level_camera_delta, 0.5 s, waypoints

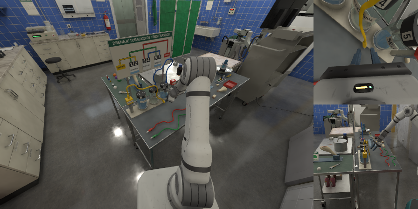R 89 614 719, -33 81 48, 21 -43 88, 28. Base. Camera 700, 0 69 72, 100 0 0

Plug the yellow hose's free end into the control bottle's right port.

R477553527501497494505 B500500500
